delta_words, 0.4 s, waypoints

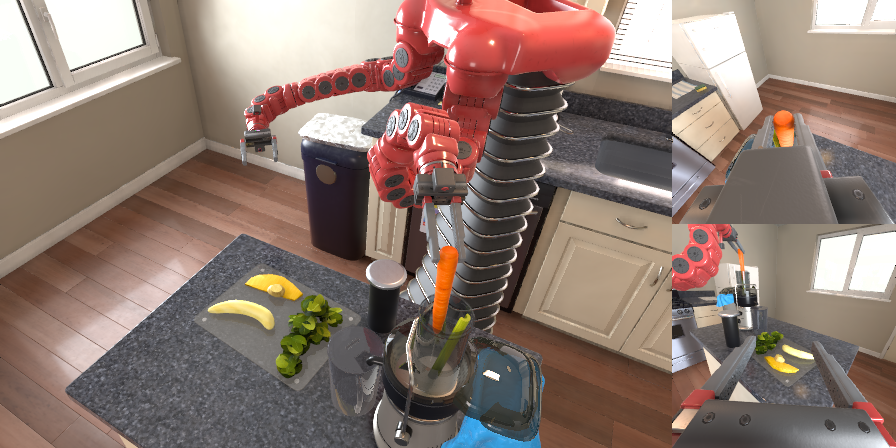R -225 712 1187, 17 7 -98, -99 3 -16, 80. L 174 486 527, 0 40 -92, -100 0 0, 28. Camera 983, 0 63 78, 100 0 0

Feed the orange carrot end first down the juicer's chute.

R right 0 tipaway 0 L right 6 down 70 near 16 tipaway 5 close 8
